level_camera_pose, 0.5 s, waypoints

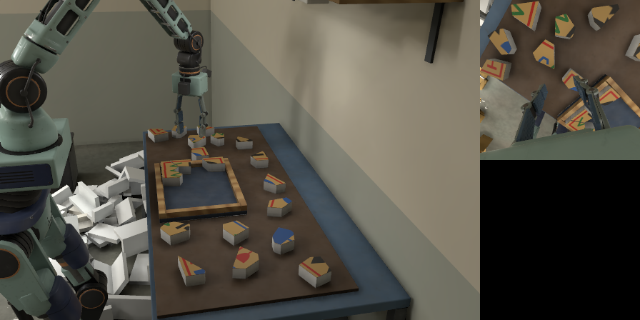R -149 580 1404, 0 100 0, 93 0 -35, 66. Base. Camera 683, 1 44 90, 100 -1 0
R463645601500600500593500465066 B500500500

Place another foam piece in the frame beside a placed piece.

R469650640500600500558500418066
